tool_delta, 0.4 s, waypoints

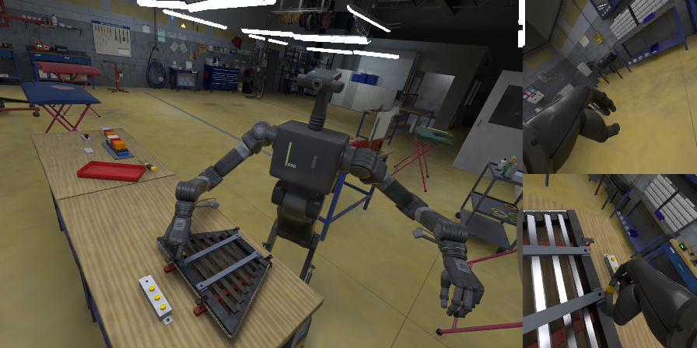R -177 652 635, 1 100 -4, -3 -4 -100, 4, tips 18 33 106, 18 60 108, 6 45 63, -10 43 56, -22 41 51. L 616 545 453, -8 93 -36, 19 37 91, 23, tips 16 -28 125, 24 -65 126, 6 -65 125, -10 -40 66, -22 -39 60. Base. Camera 1587, 7 43 90, 99 -15 0

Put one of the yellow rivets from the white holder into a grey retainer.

R501500508501500499496t500504498i501494497m500500500r500500500l500500500 L500500500500500500499t500501500i500500500m500500500l500500500 B500500500
